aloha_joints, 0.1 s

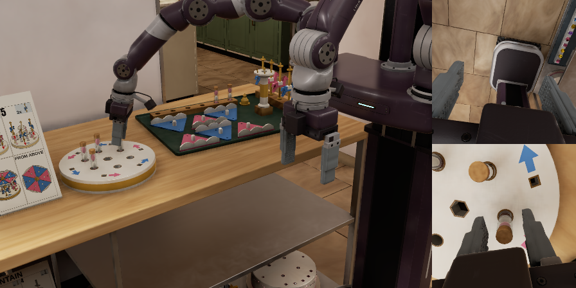R joints 40 68 14 52 0 34 0, 503 -554 881, 15 -13 -98, -64 -77 0, 44. L joints -3 20 23 100 0 37 3, 440 167 1043, 0 0 -100, 0 -100 0, 94. Torso joints 797. Base. Camera 1074 770 1466, -53 -75 -40, -81 58 -2
[-0.054, 0.345, 0.405, 1.744, -0.001, 0.649, 0.055, 1.00, 0.690, 1.193, 0.239, 0.913, 0.002, 0.597, -0.002, 0.47, 0.797, 0.000, 0.000, 0.000]

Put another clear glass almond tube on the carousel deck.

[-0.053, 0.343, 0.405, 1.745, -0.001, 0.648, 0.054, 1.00, 0.691, 1.105, 0.245, 0.968, 0.002, 0.622, -0.002, 0.47, 0.797, 0.000, 0.000, 0.000]
